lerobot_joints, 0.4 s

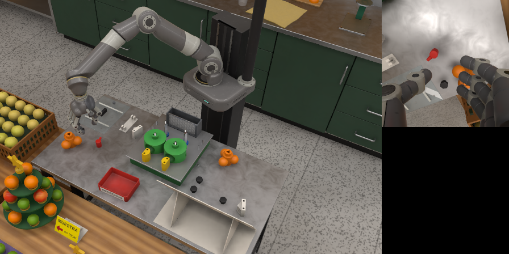R joints 40 46 26 82 -40 68 -14, 648 -247 184, 0 0 -100, 97 -24 0, 48, tips 0 -37 176, 30 34 178, 0 35 178, -30 34 178. Torso joints 812. Base. Camera 1304 1009 1572, -52 -46 -72, -69 72 4
{"j1.pos": 39.6, "j2.pos": 45.8, "j3.pos": 25.8, "j4.pos": 81.8, "j5.pos": -40.2, "j6.pos": 67.6, "j7.pos": -13.7, "grip.pos": 32, "thumb_x.pos": 0.0, "thumb_y.pos": -36.6, "thumb_z.pos": 175.9, "index_x.pos": 30.3, "index_y.pos": 34.0, "index_z.pos": 177.7, "middle_x.pos": 0.0, "middle_y.pos": 34.7, "middle_z.pos": 178.0, "ring_x.pos": -30.3, "ring_y.pos": 33.8, "ring_z.pos": 177.7, "t1.pos": 811.6, "forward.pos": 0.0, "left.pos": 0.0, "turn_left.pos": 0.0}

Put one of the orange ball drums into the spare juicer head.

{"j1.pos": 37.7, "j2.pos": 59.4, "j3.pos": 21.9, "j4.pos": 58.2, "j5.pos": -42.7, "j6.pos": 77.6, "j7.pos": -23.4, "grip.pos": 32, "thumb_x.pos": 0.0, "thumb_y.pos": -36.9, "thumb_z.pos": 175.9, "index_x.pos": 30.3, "index_y.pos": 33.9, "index_z.pos": 177.8, "middle_x.pos": 0.0, "middle_y.pos": 35.0, "middle_z.pos": 177.8, "ring_x.pos": -30.3, "ring_y.pos": 34.2, "ring_z.pos": 177.7, "t1.pos": 811.6, "forward.pos": 0.2, "left.pos": 0.0, "turn_left.pos": 0.0}
